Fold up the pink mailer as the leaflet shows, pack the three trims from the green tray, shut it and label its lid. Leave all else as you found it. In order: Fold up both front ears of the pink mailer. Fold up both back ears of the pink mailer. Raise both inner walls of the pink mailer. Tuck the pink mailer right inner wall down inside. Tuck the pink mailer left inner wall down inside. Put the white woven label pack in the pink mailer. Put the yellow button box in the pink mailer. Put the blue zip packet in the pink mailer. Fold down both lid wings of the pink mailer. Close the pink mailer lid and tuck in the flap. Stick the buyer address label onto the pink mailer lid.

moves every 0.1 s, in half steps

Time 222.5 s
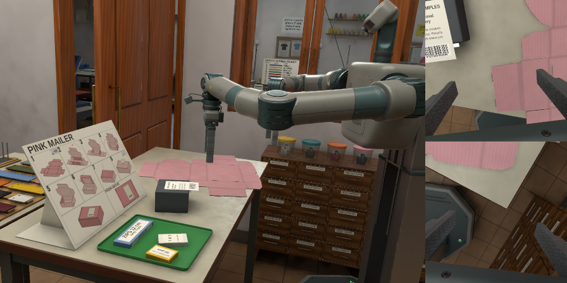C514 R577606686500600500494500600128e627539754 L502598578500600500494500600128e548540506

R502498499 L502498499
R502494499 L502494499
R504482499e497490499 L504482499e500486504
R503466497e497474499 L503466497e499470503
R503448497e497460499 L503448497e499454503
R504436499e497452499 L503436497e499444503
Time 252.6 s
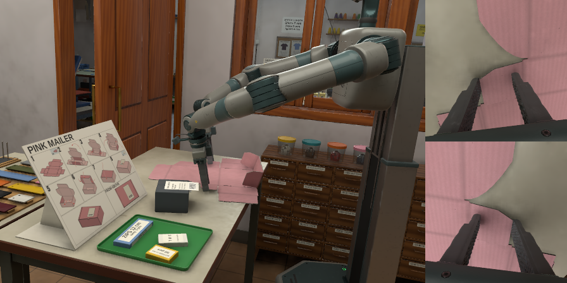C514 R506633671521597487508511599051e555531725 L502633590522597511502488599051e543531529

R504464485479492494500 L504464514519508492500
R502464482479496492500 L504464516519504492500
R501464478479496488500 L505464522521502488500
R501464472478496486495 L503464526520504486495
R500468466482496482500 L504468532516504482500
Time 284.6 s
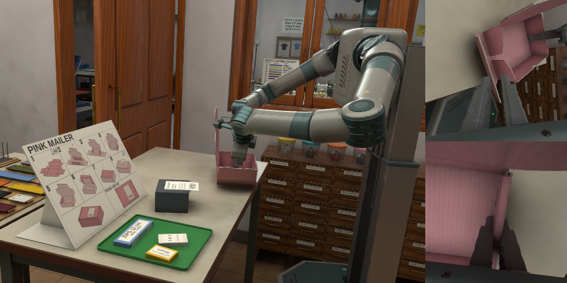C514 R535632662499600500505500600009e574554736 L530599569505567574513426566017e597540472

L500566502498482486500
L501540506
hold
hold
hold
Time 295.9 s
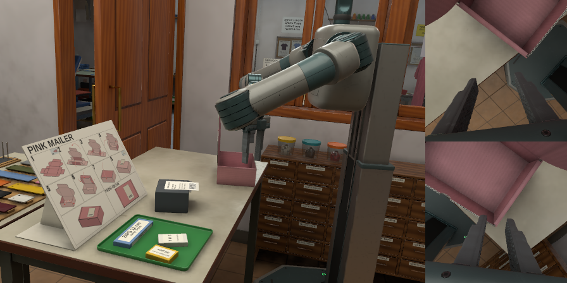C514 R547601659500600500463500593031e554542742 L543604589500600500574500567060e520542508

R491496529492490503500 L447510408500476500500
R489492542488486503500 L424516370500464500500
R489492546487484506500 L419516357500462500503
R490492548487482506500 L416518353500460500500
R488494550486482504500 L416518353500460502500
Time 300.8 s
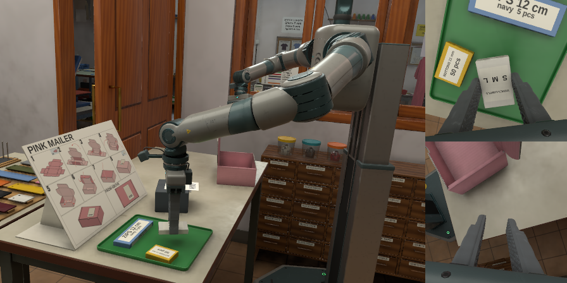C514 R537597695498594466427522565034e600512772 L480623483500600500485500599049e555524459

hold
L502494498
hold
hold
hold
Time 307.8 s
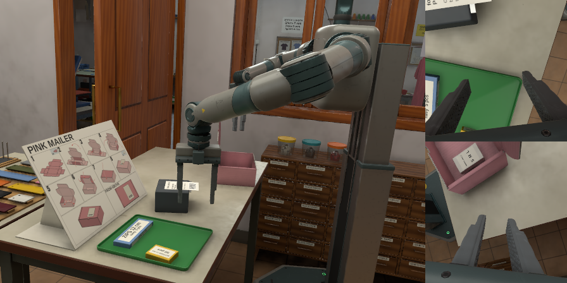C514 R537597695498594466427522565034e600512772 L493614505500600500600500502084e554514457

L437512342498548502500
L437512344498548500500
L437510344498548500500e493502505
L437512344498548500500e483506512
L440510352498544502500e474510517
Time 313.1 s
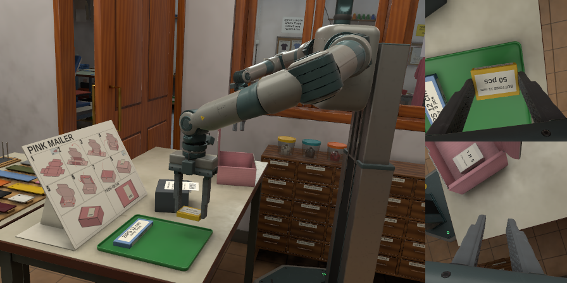C514 R537597695498594466427522565034e600512772 L493617497499600499594500467069e557513455

L585472657502490500500
L587470657502490498500
L587470657502490498500
L585470657502490498500
L585472657502490500500e432522552
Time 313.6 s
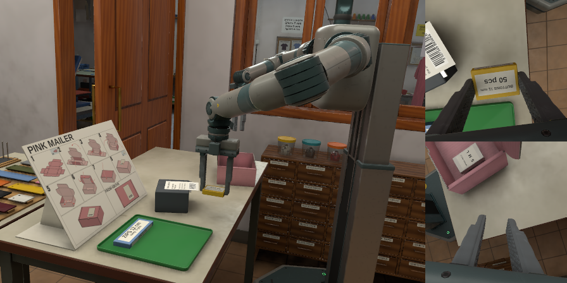C514 R537597695498594466427522565034e600512772 L510611529500600500596500474069e552515459

L581474658502490500500
L577476658500488500500
L569480661500488498500
L560486664500488498500
L550492667502490500500e394548643
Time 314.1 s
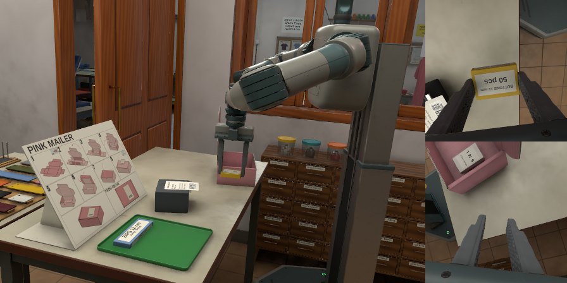C514 R537597695498594466427522565034e600512772 L524608562500600499598500481069e533523476

L542498670502490500500
L536500671502488500500
L532500671502488500500
L528500668502488500500
L528504664502490500500
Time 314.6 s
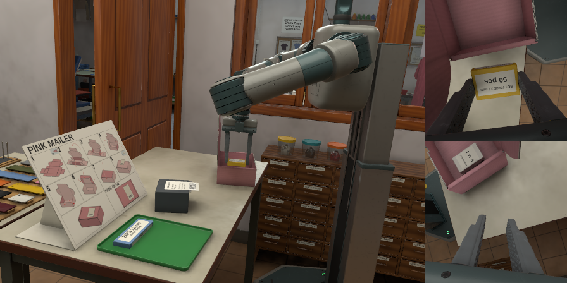C514 R537597695498594466427522565034e600512772 L530608596500600499599500489069e515533510

L524510652500492500500
L522520636500492500500
L519544607
L513570575502496502500
L507594543e519552542
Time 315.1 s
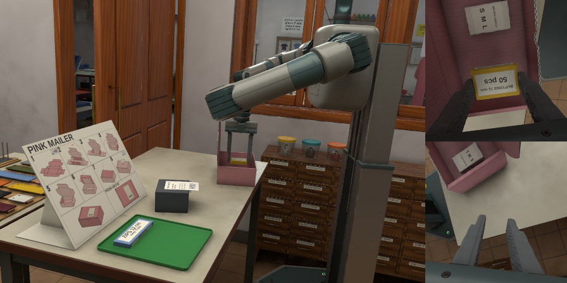C514 R537597695498594466427522565034e600512772 L534616620500600499600499494069e512542538

L505604522
L503596508
L502578502
L502548500
L502524498502500500510
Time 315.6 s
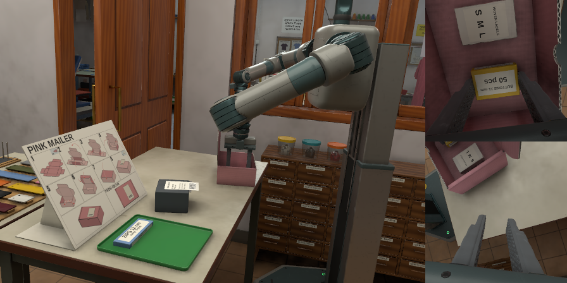C514 R537597695498594466427522565034e600512772 L534632622500600499600500494069e517551541

L502508498
hold
hold
L502490498
L502452498
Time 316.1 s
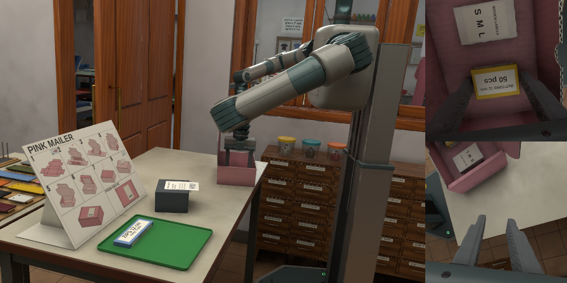C514 R537597695498594466427522565034e600512772 L534633622500600500600500494079e517552540

L502410496
L498384486
L496382468500502500494
L492404434498504500500
L488428401498506500489
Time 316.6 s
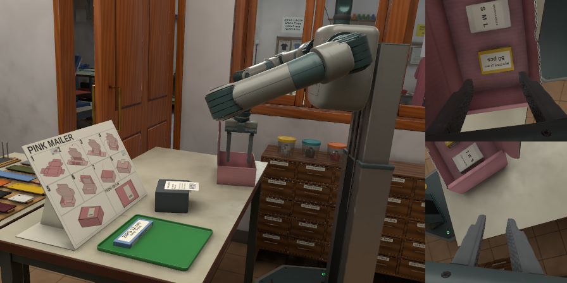C514 R537597695498594466427522565034e600512772 L533612616500600500600500493068e512541536

L484452369500508500500
L482466351500508500500e520448349
L485464343500508500500
L487456342498508498500
L476458352
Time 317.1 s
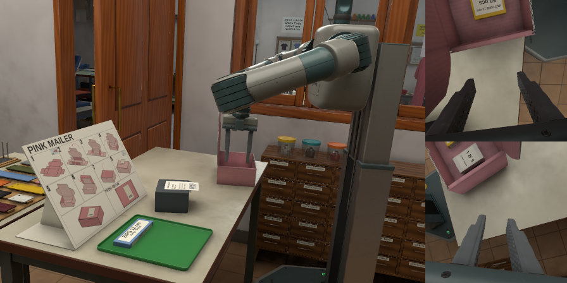C514 R537597695498594466427522565034e600512772 L529604587500600500599500487068e516530506

L457472360498506500500
L432492365500506500500
L410508370500506500500
L396518371500506500500
L392522372
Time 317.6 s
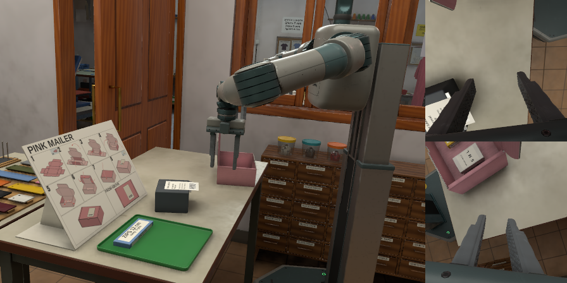C514 R537597695498594466427522565034e600512772 L516603563500600500599500483068e530521480

L392524372498504500500e549472438
L392524372498504502500
L390524372500506502500
L390524372500506502500
L390522374500506502500
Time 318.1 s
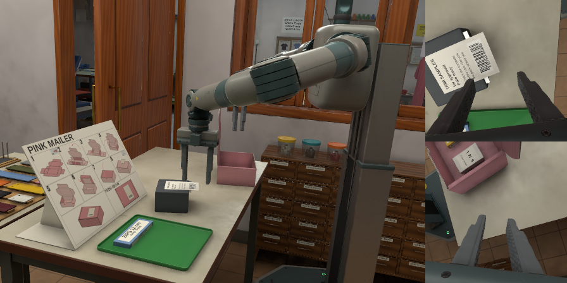C514 R537597695498594466427522565034e600512772 L491609535501600500598499479068e538517469

L390524374498506502500
L390524374498506502500
L390524374e486504514
L390522374500506502500e477506523
L391522376
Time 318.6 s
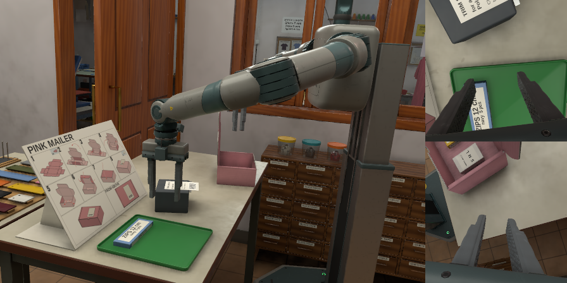C514 R537597695498594466427522565034e600512772 L468614509501600501597499476068e538517470

L393522378498506502500
L399522383
L428516416498504502500
L460508454
L486502484
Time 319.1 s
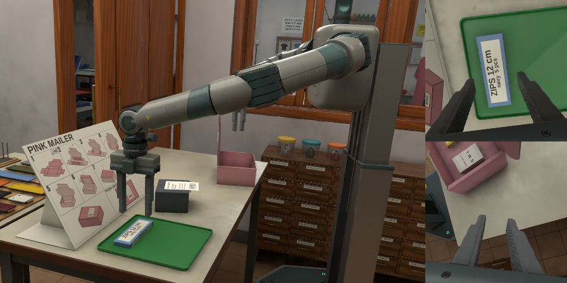C514 R537597695498594466427522565034e600512772 L452618491501600501596499473068e531521478

hold
hold
hold
L500524502
L498546502
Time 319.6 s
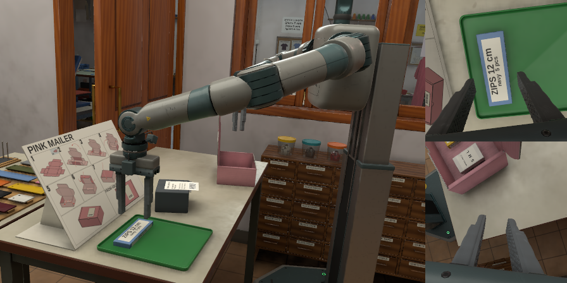C514 R537597695498594466427522565034e600512772 L452620491500600500596500473068e531522479

L500562500
L500564500
L500556498
L502546500
L502528500
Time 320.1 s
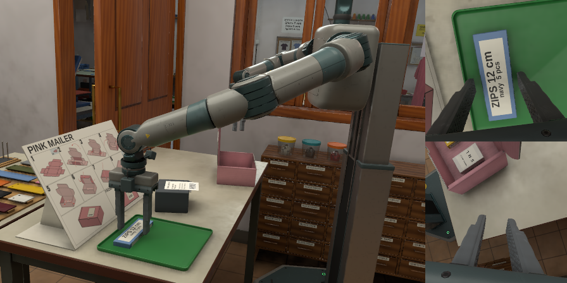C514 R537597695498594466427522565034e600512772 L451632491501600500596500473068e529529484

hold
L502504500
hold
L502498500500500500480
L502498500
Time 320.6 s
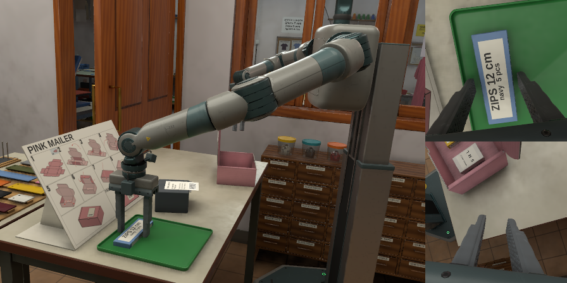C514 R537597695498594466427522565034e600512772 L451633491500600500596500473068e529530485

hold
L502500500
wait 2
L504492500e496492500
L504460500e500472486
L502428500
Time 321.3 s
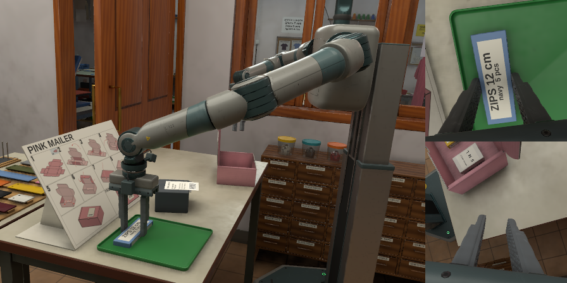C514 R537597695498594466427522565034e600512772 L451632491500600500596500473049e529529484

L502430500
L502454500
L504482500500500500500
hold
hold
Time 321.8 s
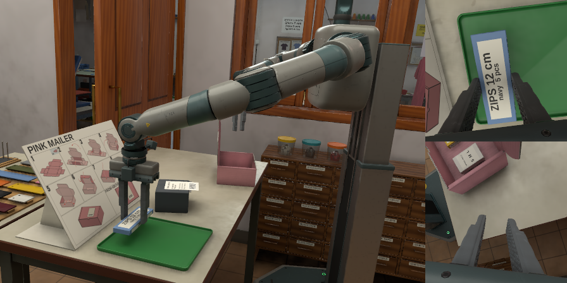C514 R537597695498594466427522565034e600512772 L451623491500600500596500473049e530524480

hold
L532470516
L562446533500498500500
L591426552
L607422566500496500500
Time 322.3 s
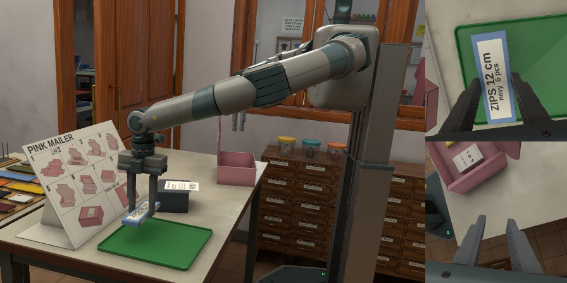C514 R537597695498594466427522565034e600512772 L458617495500600500597500474049e536519473

L612430581e550454444
L613448599502494498500
L610468616502492498500
L608484628502492498500
L607494634502492498500
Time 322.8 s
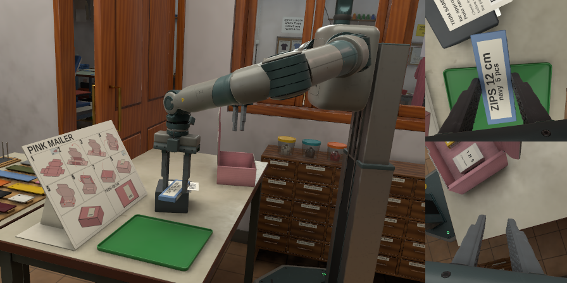C514 R537597695498594466427522565034e600512772 L480607515499600499598501478049e544513464

L607498636502492498500
L605500639502492498500
L603500641e459522541
L603502639500494498500e450524550
L603500639502492500500e445528561
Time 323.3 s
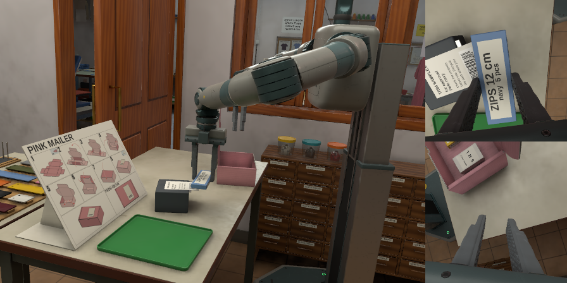C514 R537597695498594466427522565034e600512772 L501607542500600499599500483049e538517470

L603500637502492500500
L603500637502492500500
L601502637500492498500
L595500638500492498500
L583500641
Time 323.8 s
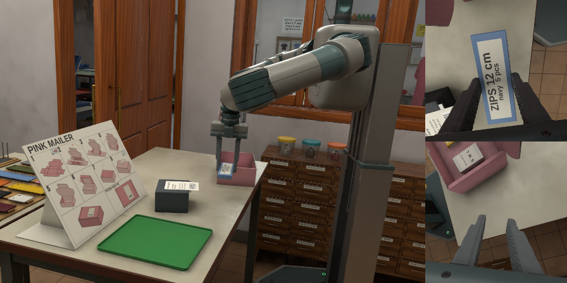C514 R537597695498594466427522565034e600512772 L521608570500600499599500489049e525526487

L569500643502494500500e434546641
L553500645
L540500646502496500500
L530500648
L524498648502496500500
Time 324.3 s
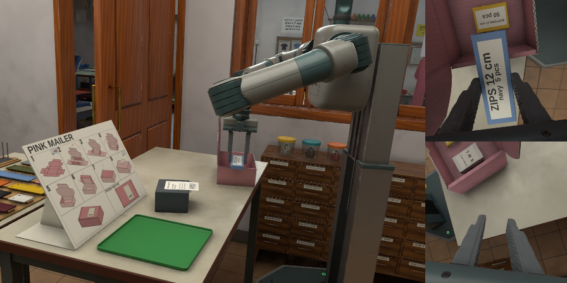C514 R537597695498594466427522565034e600512772 L531608600500600499600500492049e514535518

L520500649
L517504645
L515520629500498500500
L512542601
L510566569
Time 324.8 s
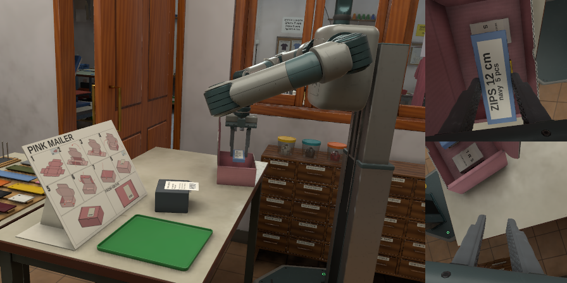C514 R537597695498594466427522565034e600512772 L534611628501600499600499493049e511541547

L506588537
L504592516
L502582504
L500558500502500502500e514524500
L502532500
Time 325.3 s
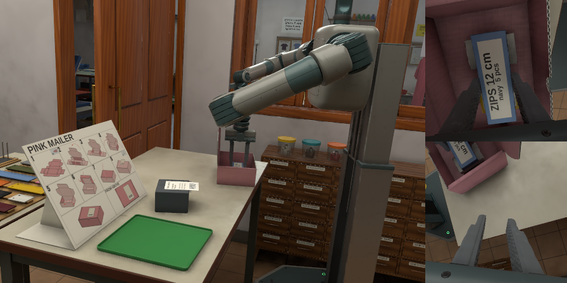C514 R537597695498594466427522565034e600512772 L535628633501600499600499494049e516550552

L502512500502500502510
L502502498
hold
hold
L502476498
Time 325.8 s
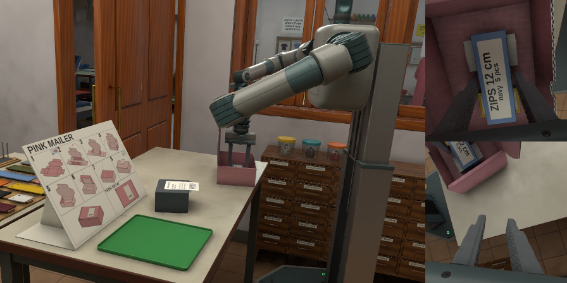C514 R537597695498594466427522565034e600512772 L535630633500600500600500494059e516550551

L502436498
L501404492
L499390478504500500500
L498402450508500499495
L497420420514500498500
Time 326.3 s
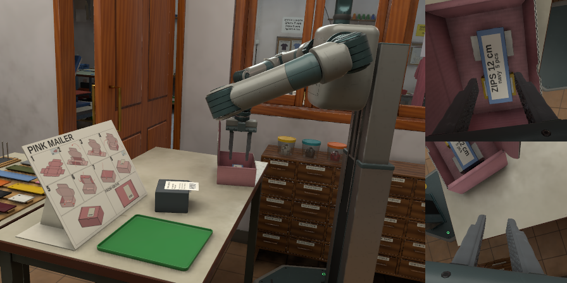C514 R537597695498594466427522565034e600512772 L535615632500600501600500494059e512542547

L495440390518500498497
L495452372522500497500
L496460362526500499496
L495462358526500499500
L495462358526500499497e579458287
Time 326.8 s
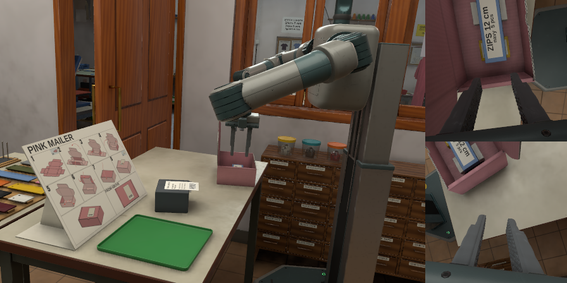C514 R537597695498594466427522565034e600512772 L533603606501598518600500494047e517537511

L495462358526500497500
L495462358526500497496
L495462356526500497500
L496468380522500499500
L497478424
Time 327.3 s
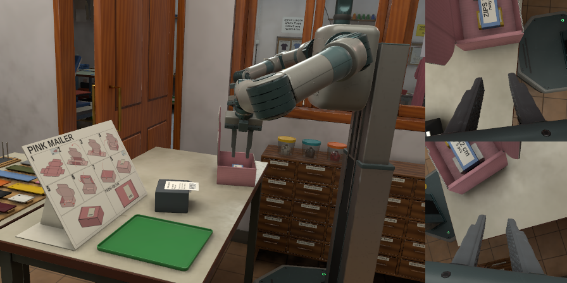C514 R537597695498594466427522565034e600512772 L531596578502594535600500494040e541526470

L500490466
hold
hold
hold
hold
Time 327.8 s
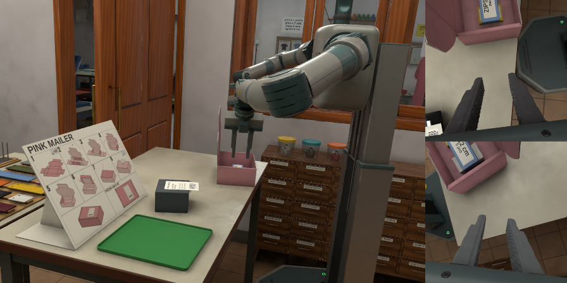C514 R537597695498594466427522565034e600512772 L531595574502593537600500494040e546524465

hold
L504500496
hold
hold
hold
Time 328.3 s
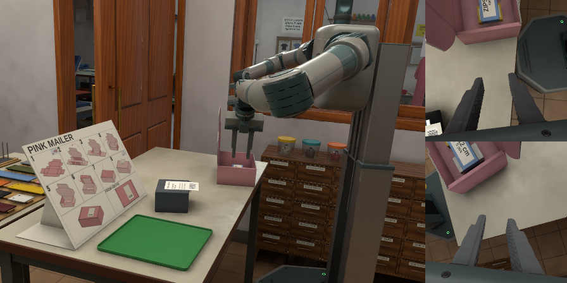C514 R537597695498594466427522565034e600512772 L531595573502593537600500494040e546524465

B499500500
B491498500
B477495500
B462492500
B452491500
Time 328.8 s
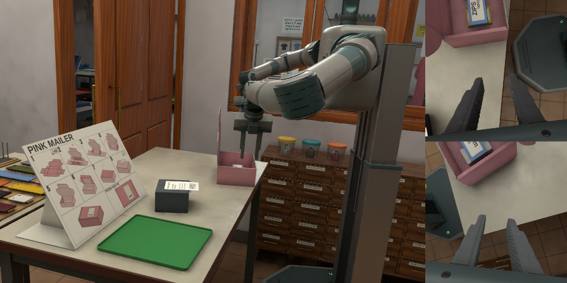C514 R548597696498594466427522565034e609512774 L542595575503593537600500494040e555524466

B448490500
B453491500
B465493500
B481496500
hold
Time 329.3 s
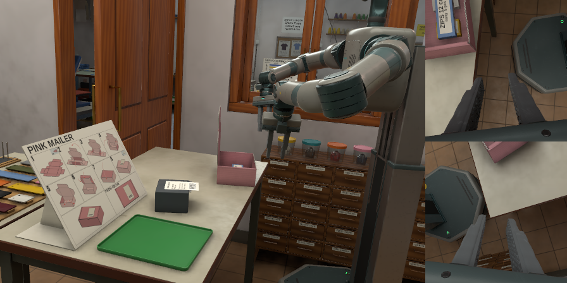C514 R569597699497594466427521565034e630512776 L563595578502593537600501494040e577524470

hold
hold
hold
hold
L508496499
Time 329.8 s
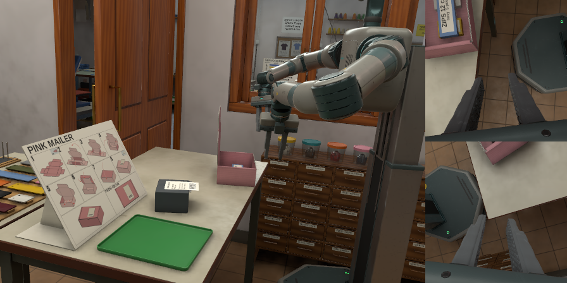C514 R567597699498594466427522565034e630512777 L561595577502593537600500494040e576524469

hold
hold
hold
hold
hold
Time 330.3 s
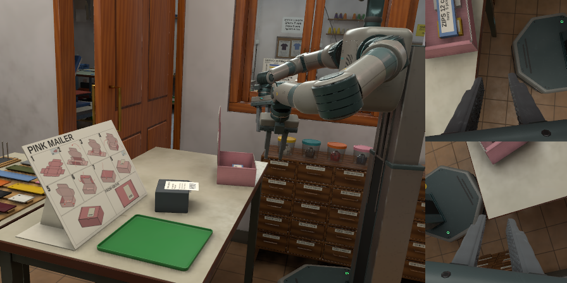C514 R567597699498594466427522565034e630512776 L561595577502593537600500494040e577524469

hold
R461490480497474510503 L460494505502500500500
R419482461496448521505 L419488510
R383474445493428529500 L383484514504500500500
R370472441492424531500 L371482515506500499500
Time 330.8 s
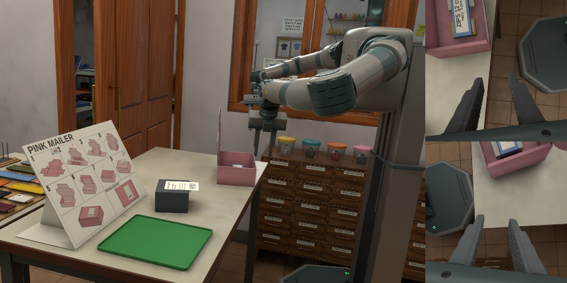C514 R555595694498593463410514542039e622516774 L549594579503592539600500494040e573523472

R371470445490430531500 L369480518510500499500
R375470448485440528500 L373476519514500500496
R378470456478458521500 L378474525520498500500
R379472462471474513495e418528455 L379474529528498499500e470508532
R377472468467486508500e424528455 L379476532532498496500
